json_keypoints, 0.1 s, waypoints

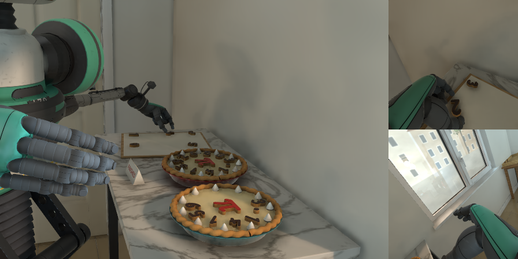R 420 -284 327, 35 85 -39, 93 -35 7, 96, tips 15 -12 123, 21 106 124, 4 106 125, -13 107 122, -28 104 102. L 48 805 38, 59 -5 -80, -6 -100 1, 30, tips 15 -16 124, 15 -78 125, 7 -44 74, -10 -40 66, -22 -39 59. Base. Camera 704 -654 473, -34 90 -27, 93 36 3
{"right": {"points": [377.4, -386.4, 373.4, 365.6, -263.7, 322.7, 473.8, -304.8, 330.9], "thumb": [14.9, -12.0, 123.1], "index": [21.1, 105.6, 124.2], "middle": [3.9, 106.3, 125.3], "ring": [-12.5, 106.7, 121.6], "little": [-28.1, 104.4, 102.2]}, "left": {"points": [-23.0, 810.3, 134.1, 46.4, 780.0, 37.7, 49.6, 829.8, 37.3], "thumb": [15.1, -15.8, 124.5], "index": [15.2, -77.7, 125.3], "middle": [6.6, -43.5, 73.9], "ring": [-9.7, -40.3, 65.7], "little": [-21.7, -39.2, 59.1]}, "base": [0.0, 0.0, 0.000]}

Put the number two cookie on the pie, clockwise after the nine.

{"right": {"points": [377.9, -387.0, 372.9, 366.3, -264.3, 322.3, 474.4, -305.4, 330.5]}, "left": {"points": [-19.5, 812.9, 129.3, 49.6, 782.8, 32.7, 52.7, 832.4, 32.2], "thumb": [15.2, -15.6, 124.5], "middle": [6.6, -43.6, 73.7], "ring": [-9.7, -40.3, 65.5], "little": [-21.5, -39.2, 59.1]}, "base": [-0.5, -0.1, 0.000]}
